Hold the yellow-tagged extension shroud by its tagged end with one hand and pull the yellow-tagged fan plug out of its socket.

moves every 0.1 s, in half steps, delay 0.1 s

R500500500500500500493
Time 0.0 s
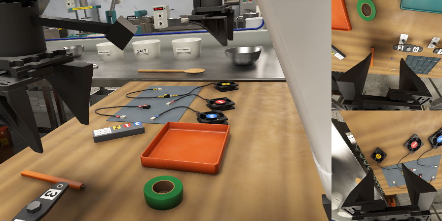C520 R542529457499600500460499408075 L467534329499600501462501408075

R485506502499496503500 L496500509502508503500
R461512505501492506493 L492502521506522506500
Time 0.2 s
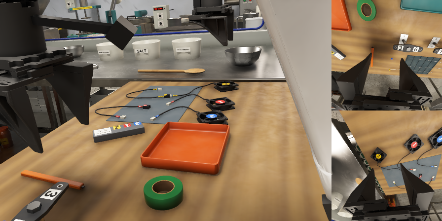C520 R542529457499600500460499408068 L467534329499600501462501408075

R428524509501486513500 L486502542510540513500
R398534513503478520494 L476504561517560520500
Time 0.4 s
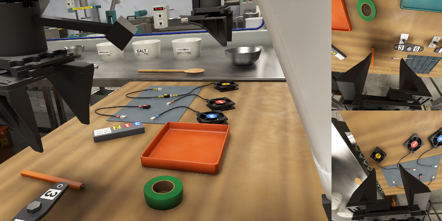C520 R540530457499600500461499408062 L467534331499600502458501409075

R375544513503472524500 L469506580520574525500
R359550511502468527493 L465506592522584529500
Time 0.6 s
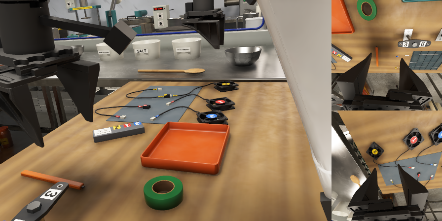C520 R534533458496600500465498406056 L467535335496600505447502415075

R353556508502468529500 L463504600521588531500
R352560506502468529494 L464504606522590533500
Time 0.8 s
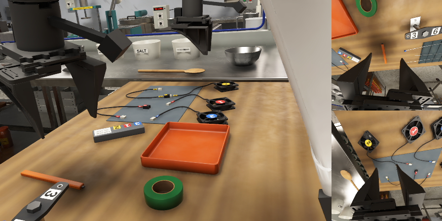C520 R524536459491600500472497404049 L465535341492599510432502427075

R357568503502468527500 L469502610521590534500
R362574500501468525493 L471502614521590534500
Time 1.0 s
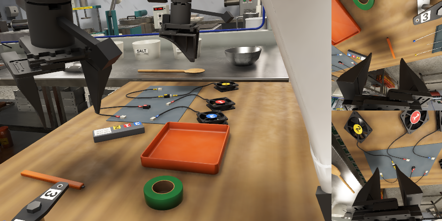C520 R514541459486599499479496402043 L464536348488598517418500442075

R379578497501470521500 L476500618522590536500
R401576495499474514500 L479502623520590537500
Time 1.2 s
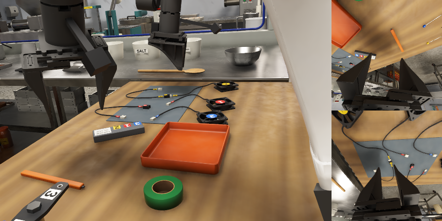C520 R505547459482598498486496401036 L463536356486596524408496460075

R429566494499480510500 L483502618519584535500
R453554496499486505500 L485500610518576534500
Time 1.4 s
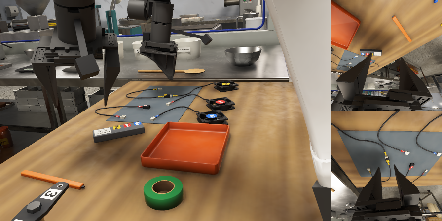C520 R498553458479598497492495400036 L463536364485594531403491479075

R473536498 L486500585514558527500
R483520499499494503500
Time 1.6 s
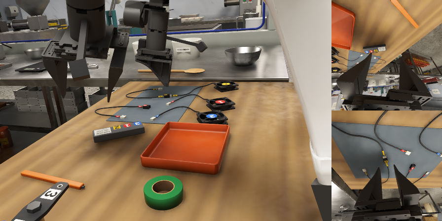C520 R495557458479598496495495400036 L462536371484592537401484496075

L489498532
hold
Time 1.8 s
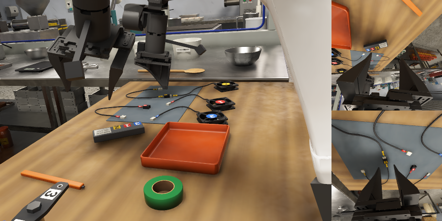C520 R495558458479598496495495400036 L462536375484590541402480505075

R493502500498498501492
R493512500 L497500523504514507500
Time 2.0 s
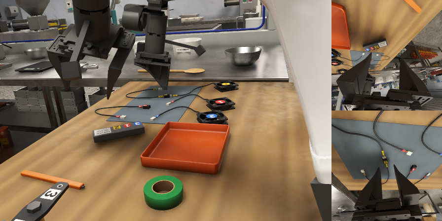C520 R494558458479598496495495400031 L462536376483590541403479507075

R493526504 L502500546506530513500
R495538503 L511502575511548522500
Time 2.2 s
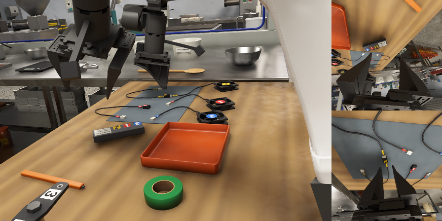C520 R494559458479598496495494400028 L462536376483589542403478508075

R495544503 L518502603513566529500
R492540502 L522500613515572533500
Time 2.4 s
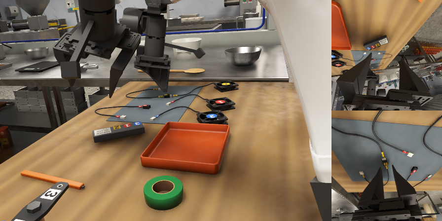C520 R495561458480598495495494400028 L463536381484588544405474518075

R489532502 L518498611517570532500
L512496589514556527500
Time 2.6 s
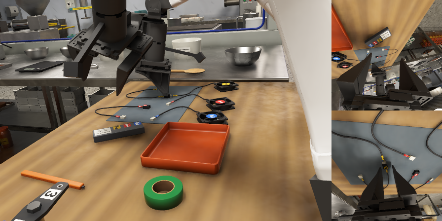C520 R495564458480598495495494400028 L466537388487586549411468532075

R489514502 L504496561511538519500
hold
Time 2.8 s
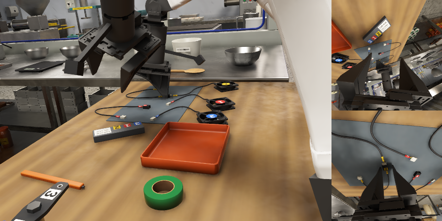C520 R494566458480598495495494400028 L467537395489584553418461543075

hold
R496506500501496502494
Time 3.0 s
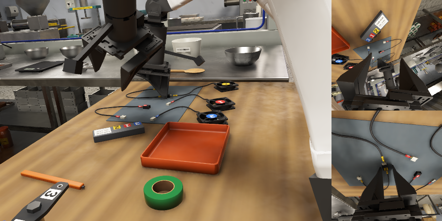C520 R494566458479598495495494400028 L467536397489583555422459546075

R497506502
R495508503
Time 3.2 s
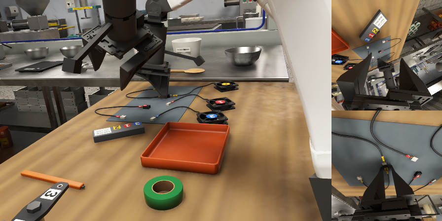C520 R494566459479598495495494400022 L467536397489582556422458547075

R496508505498498501478
R495508503
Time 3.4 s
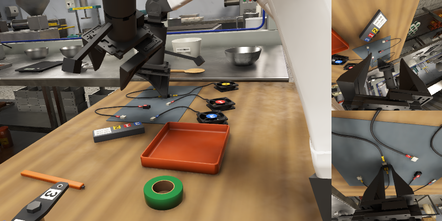C520 R494566459479598496496495400013 L467536397489582556422458547075

R496508500498498501500
hold
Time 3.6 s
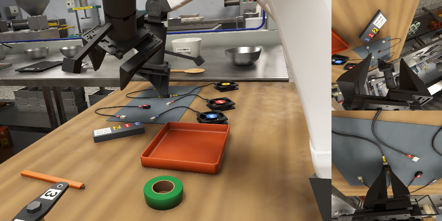C520 R494566459479598496496495400012 L467536397489582556422458547075

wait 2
R496490498489498502500 L510502524502516508492
R495472496480500503500 L522502548503530512483
R495460491465502505500 L537502573506548522500
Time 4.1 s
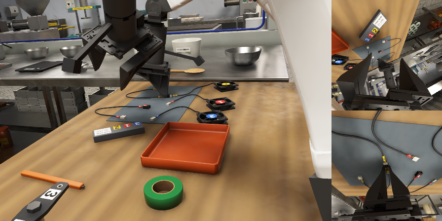C520 R494566459479598495495494400012 L467536397489582556423457547073

R502458485453502503500 L552502597508564528492
R510466478443502499500 L561500612511574533500
